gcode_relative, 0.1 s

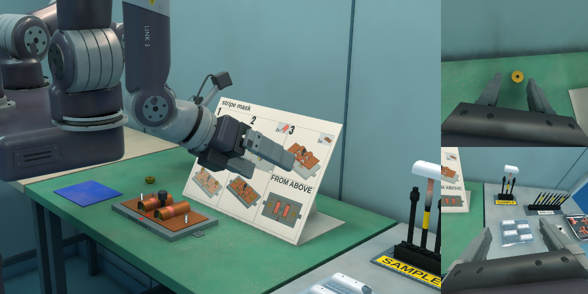R 258 -431 301, 82 -21 -53, 2 -92 39, 94. L 659 346 64, 62 -9 -78, -15 -99 -1, 50. Base. Camera -299 -1087 595, 55 78 -29, 82 -58 0

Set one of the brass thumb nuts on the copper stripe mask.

T2 G91 G1 X5.5 Y-3.7 Z-3.9
